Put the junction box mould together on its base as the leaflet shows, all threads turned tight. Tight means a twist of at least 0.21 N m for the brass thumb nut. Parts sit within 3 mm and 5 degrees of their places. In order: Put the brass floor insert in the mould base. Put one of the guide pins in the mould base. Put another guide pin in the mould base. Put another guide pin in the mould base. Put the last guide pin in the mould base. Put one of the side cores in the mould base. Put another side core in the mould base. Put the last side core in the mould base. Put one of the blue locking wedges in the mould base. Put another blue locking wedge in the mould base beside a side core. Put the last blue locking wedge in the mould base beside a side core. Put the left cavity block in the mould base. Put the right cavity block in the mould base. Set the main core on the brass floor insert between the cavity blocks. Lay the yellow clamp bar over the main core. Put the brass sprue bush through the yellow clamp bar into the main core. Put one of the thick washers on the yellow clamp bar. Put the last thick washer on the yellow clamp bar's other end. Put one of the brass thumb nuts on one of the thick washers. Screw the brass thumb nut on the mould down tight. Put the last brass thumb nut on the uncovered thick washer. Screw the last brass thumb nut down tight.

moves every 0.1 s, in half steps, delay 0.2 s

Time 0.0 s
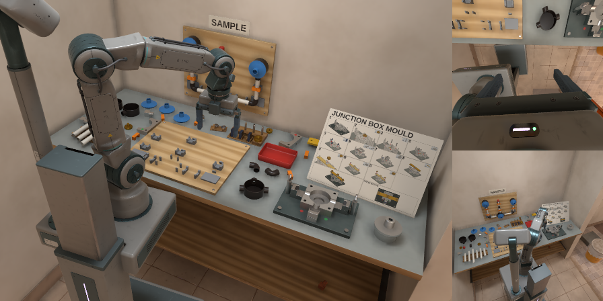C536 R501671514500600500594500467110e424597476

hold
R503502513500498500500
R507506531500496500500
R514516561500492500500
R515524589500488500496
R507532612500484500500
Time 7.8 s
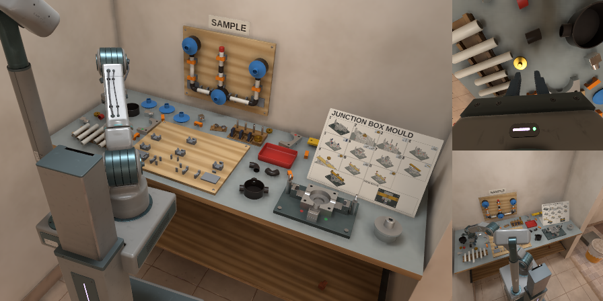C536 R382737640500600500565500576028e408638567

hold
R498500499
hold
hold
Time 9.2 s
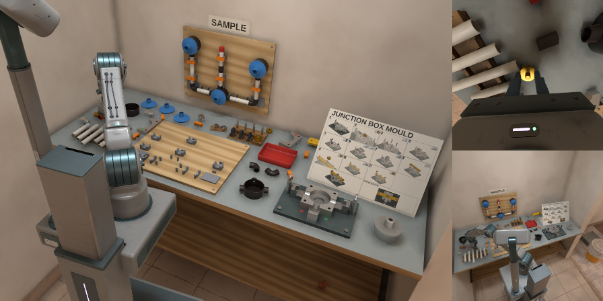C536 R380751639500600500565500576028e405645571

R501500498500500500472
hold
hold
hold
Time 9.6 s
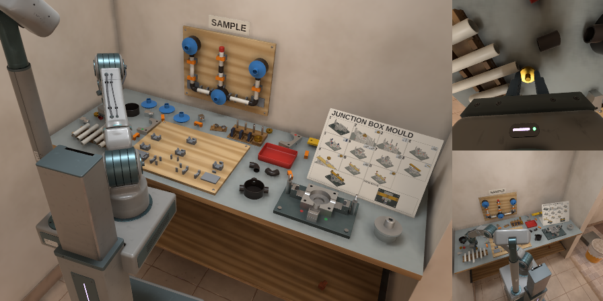C536 R380751639500600500565500576011e405645571

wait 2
R500480500
R502456501
R503426499500502500500
R512412495500504500500
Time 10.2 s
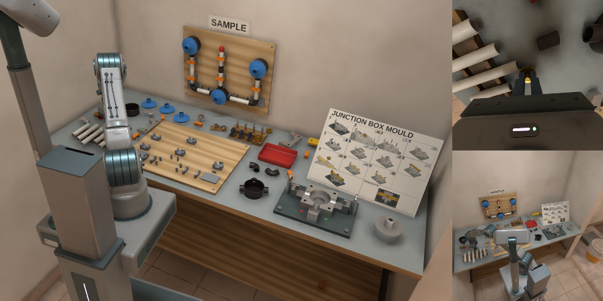C536 R380749639500600500565500576011e405644570

R540414480500510500500
R571430462500516500500
R599458448500524500500
R612478441500526500500e543436452
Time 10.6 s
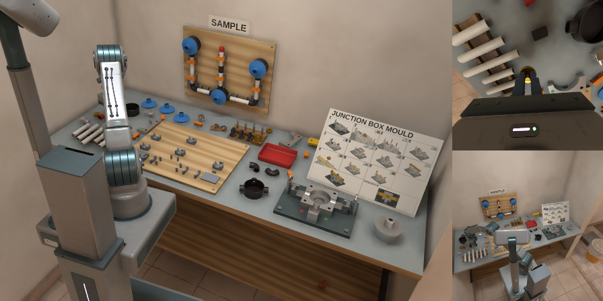C536 R385733636500600500568500573011e408635565

R620492438498528499500
R620492438498528499500
R621492436500530500500
R619490435500528500500
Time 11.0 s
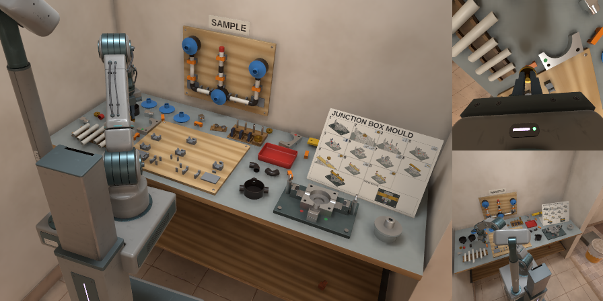C536 R410729623500600500582500557011e420619553

R619490435500528500500
R618492437498528499500
R620492438498528499500
R620492438498528499500
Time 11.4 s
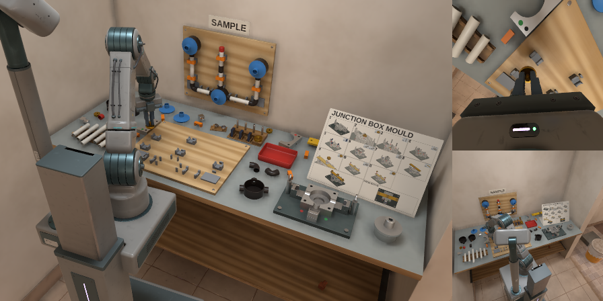C536 R431728611500600501591500542011e427613546

R620492438500528500500
R619492435500530500500
R619492435500528500500
R619492435499528497500
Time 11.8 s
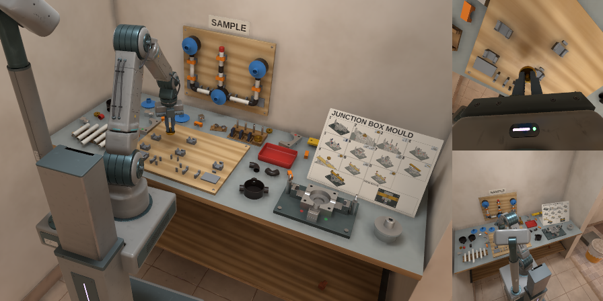C536 R457726596499600500598500521011e437608536

R620492438499528497500
R618492437500528500500
R618492437500528500500
R618492437500528500500
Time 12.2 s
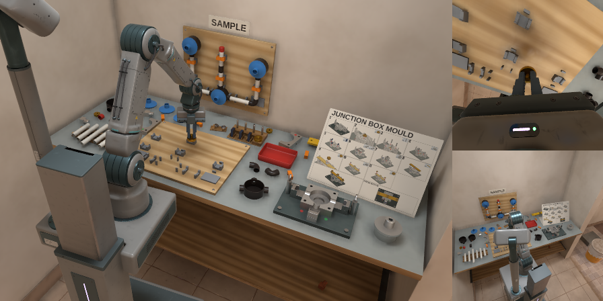C536 R481725583500600500600500501011e445606531

R620492438498528499500e539508495
R621494436500530500500e541512499
R618494437500530500500
R619492435500528500500
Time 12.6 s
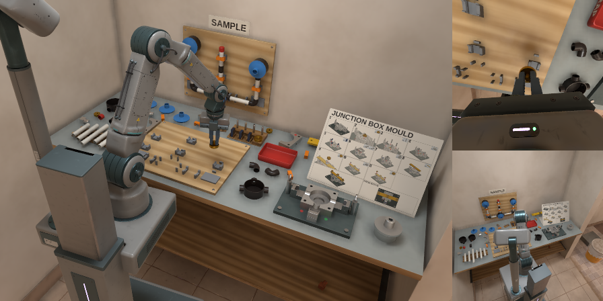C536 R505724570500600500598500482011e453607529

R618492437499528497500
R618494437499528497500
R618494437498528499500
R619492435500528500500
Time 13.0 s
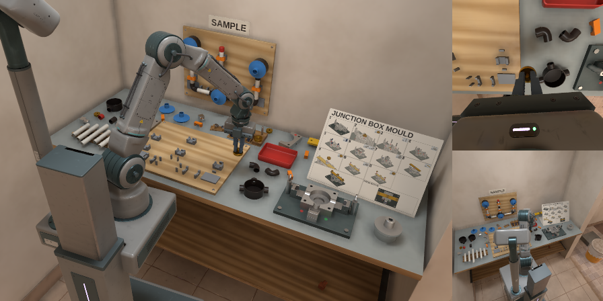C536 R528722557500600500593500462011e464611528

R618492437500528500500
R618494437501528498500
R618494437501528498500
R618494437500528500500
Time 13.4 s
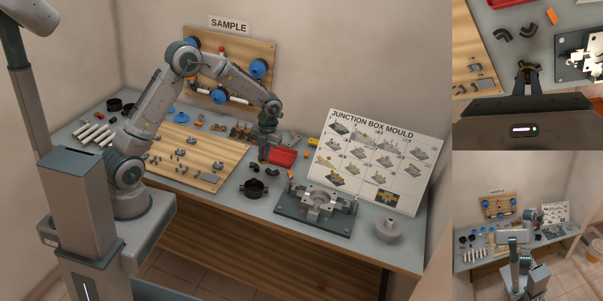C536 R552721544500600500584500445011e478618527

R618492437500530500500
R618494437498528499500
R618494437499528497500
R614502440501528498500
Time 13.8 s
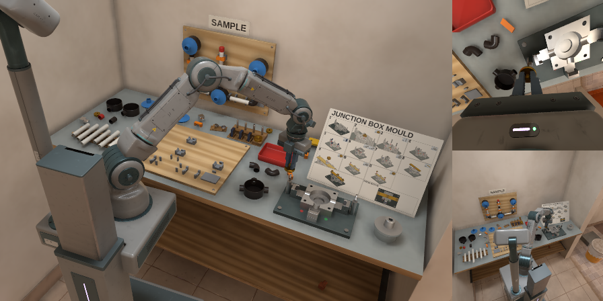C536 R575719531499600500571500429011e494630524

R599526448501524498500
R579556460501518498500
R548578477501510498500
R521586490
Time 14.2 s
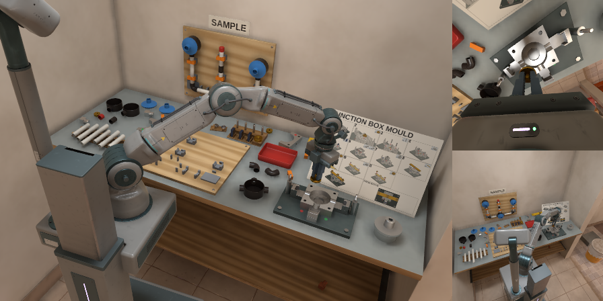C536 R594723520499600500559500419011e506644518

R503574499
R499554502498500499500
R499526502
hold
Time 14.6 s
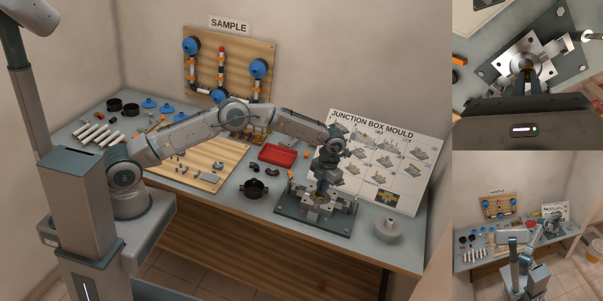C536 R598739518500600500556500417011e514657516

hold
R500498500
R500500500
hold
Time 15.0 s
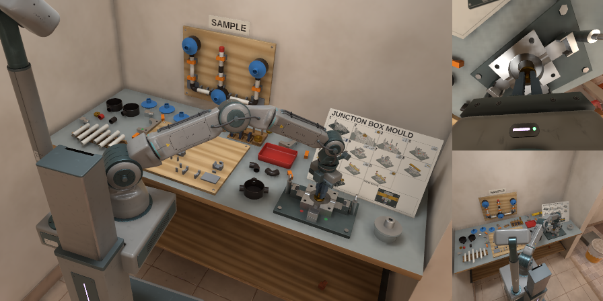C536 R598740518500600500556500417011e514658516

hold
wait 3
R501500503
R503500506
R504502509
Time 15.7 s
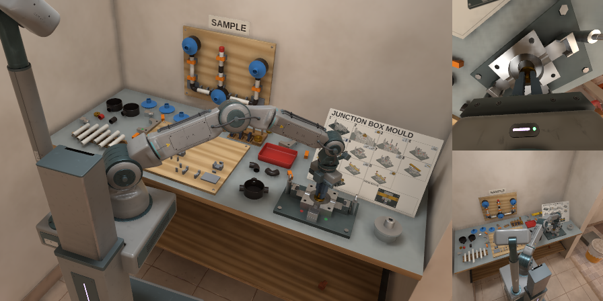C536 R598741518500600500556500417011e514658516

R504502509
R502504505
R502506501
R500510500
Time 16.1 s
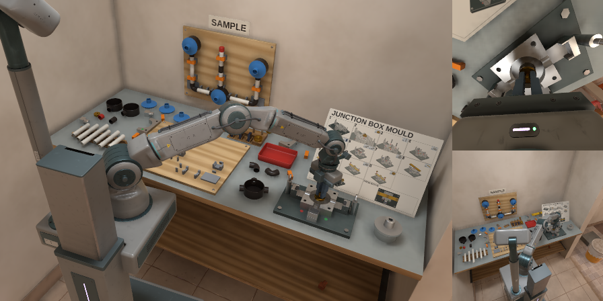C536 R599741520500600500556500417011e514660517

R500512500
R498512499
R498512499e501508507
R498510499
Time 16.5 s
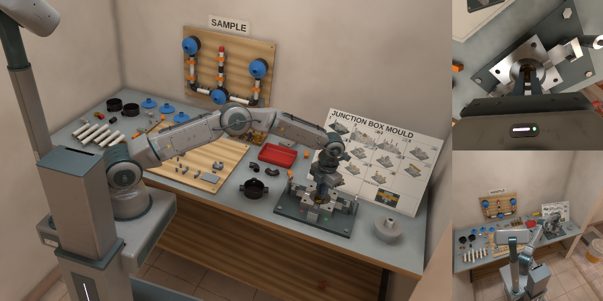C536 R599744520500600500556500417011e515661517

R500510500
R500510500
R500512500
R500512500
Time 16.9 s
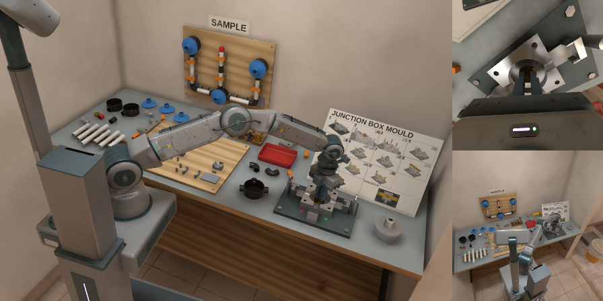C536 R599746520500600500556500417011e515662517

R500508500
hold
hold
R498502499500500500510
R498502499500500500508
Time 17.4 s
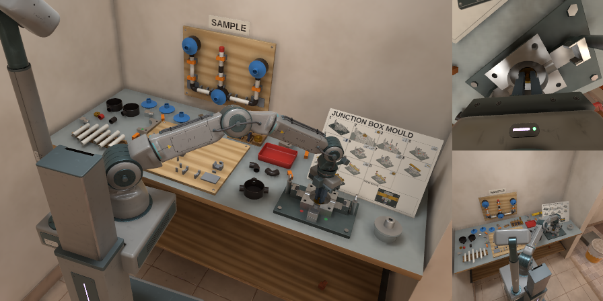C536 R599747520500600500556500417011e515663517

R500502500
hold
R500494500
R500478500
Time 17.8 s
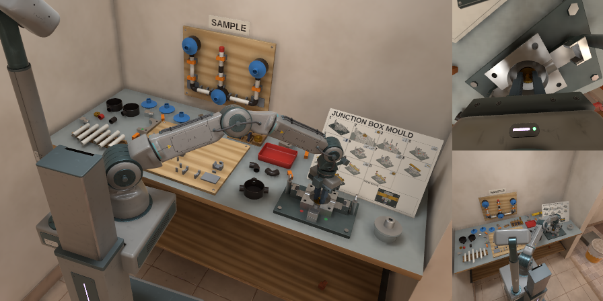C536 R599748520500600500556500417019e515663517

R497454505
R489432521501498498500
R474428545501494498500
R451452578504490497500
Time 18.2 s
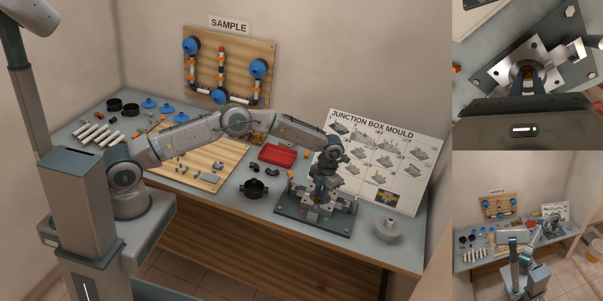C536 R599744520500600500556500417019e514661517

R436480602505488496500
R430496614505486496500
R429500616503486495500
R429500616505486496500
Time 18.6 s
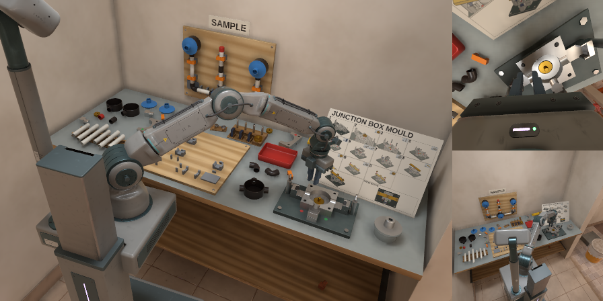C536 R589734537503600502562500422019e504646527

R429500616505486496503
R429500616505486496500
R429502616505486496500e447482549
R429500616505486496500e448486548
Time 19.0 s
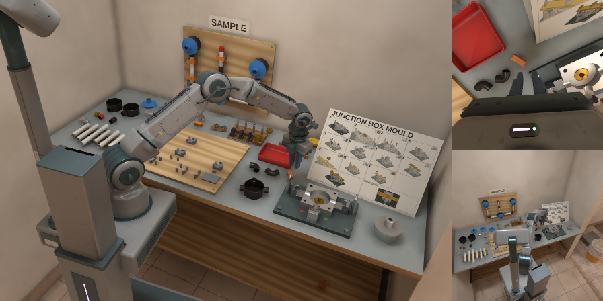C536 R575734560506600505570500428022e493640538

R429500616506484497500e452492545
R427502615506486497500
R429500616506486497500
R429500616505486496500
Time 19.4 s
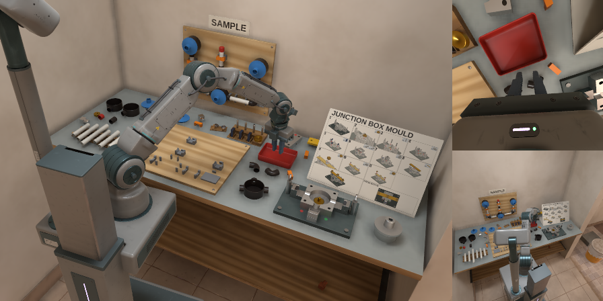C536 R561734584508599510577500436022e483638547

R429500616506484497500
R427502615506486497500
R429502616506486497500
R428500618506486497500
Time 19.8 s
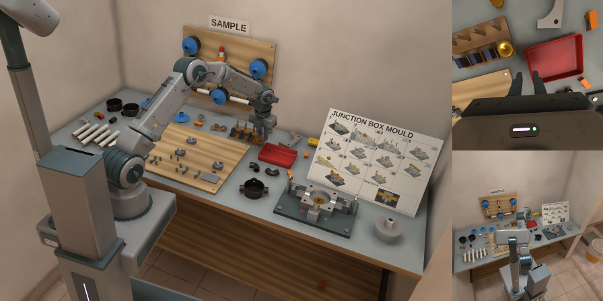C536 R547734608510598514583500444022e475639555

R430500614506486497503
R434500606506486497500
R442500591506488497500
R455502569505492498500
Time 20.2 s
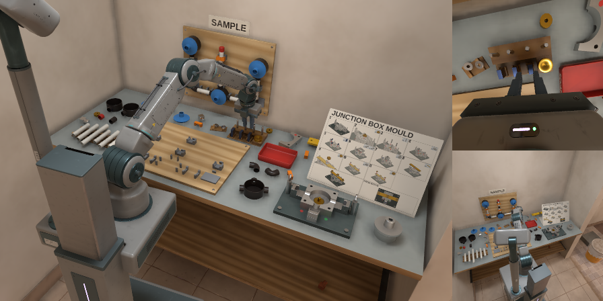C536 R535734628511598518587500451025e470643562

R470500545503494499500
R486500522
hold
hold
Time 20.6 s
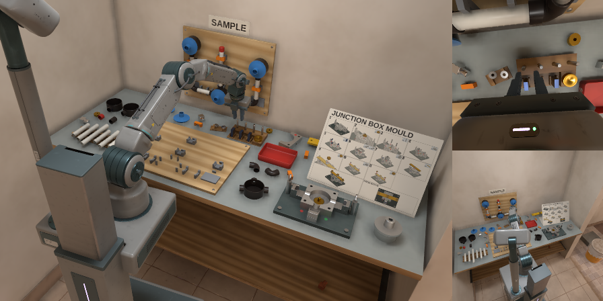C536 R525734644511597522590500457025e466649567

hold
hold
R501514503
R499528506
R500542509
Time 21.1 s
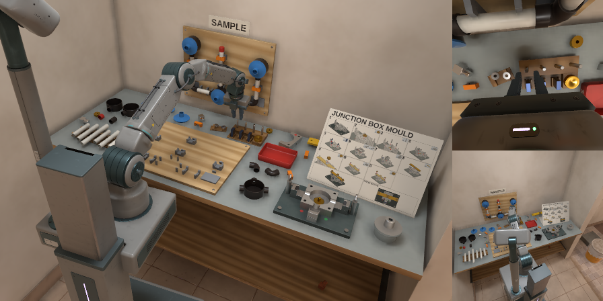C536 R525734644511597522590500457025e466649567

R503544511
R504542509
R505534507
R502518505
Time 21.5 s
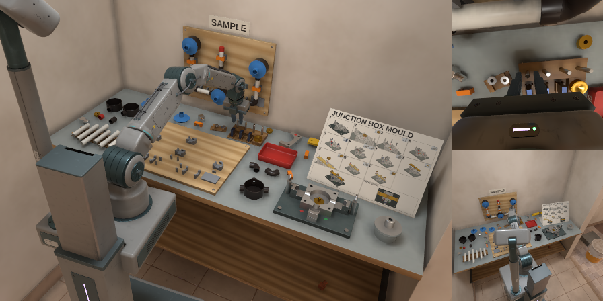C536 R526744646511597522590500457025e468656570

hold
R500500500
R501500498500500500475
hold
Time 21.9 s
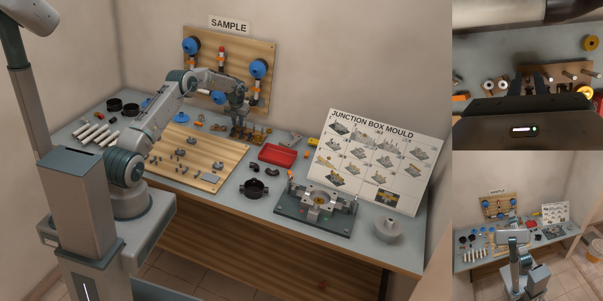C536 R526746647511597522590500457025e468658570

hold
hold
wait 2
R500482500
R500460500
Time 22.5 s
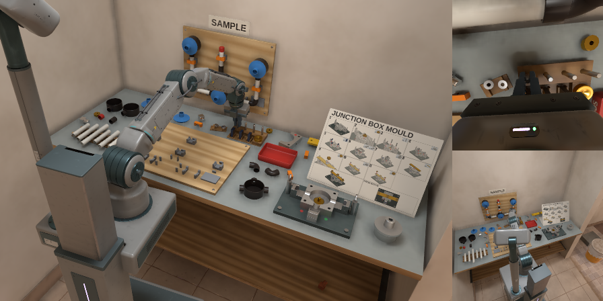C536 R526746647511597522590500457009e468658570

R501432498
R507418490500502500500
R526420466500506500500
R546436441500512500500
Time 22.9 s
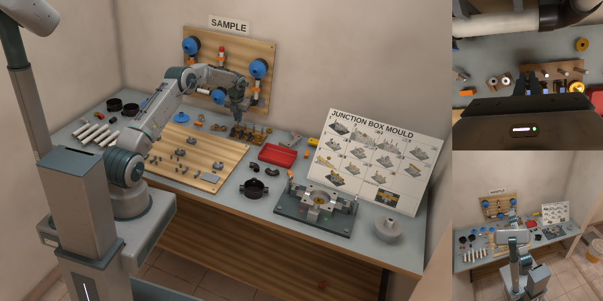C536 R526737647511597522590500457009e468654569

R564464416500516500500e514452464
R572486404500518500500e518460464
R578500396500518500500e526468464
R580500397500520500500
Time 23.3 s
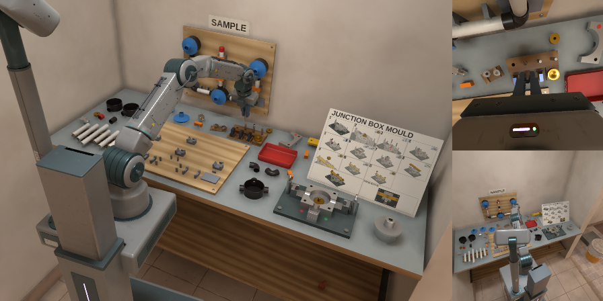C536 R537726631513597521585500448009e470642561

R581500396500520500500
R577498398500520500500
R577500395498520499500
R578500396498520499500
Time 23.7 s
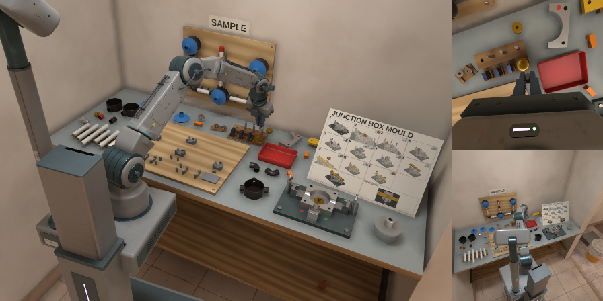C536 R553726610516597520578500437009e476637553

R578500396500520500500
R578500396500520500500
R578500396500520500500
R577500398500518500500
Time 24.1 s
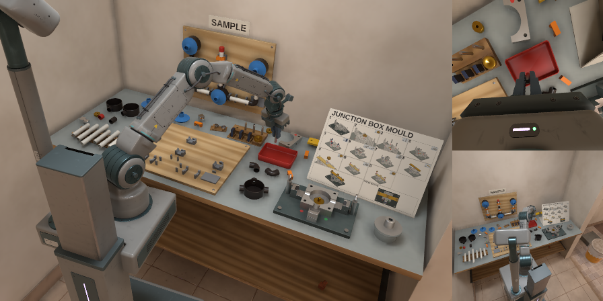C536 R566726592518597517569500428009e482636547

R577500398500518500500
R577498398500520500500
R577498398500520500500
R576500397500520500500
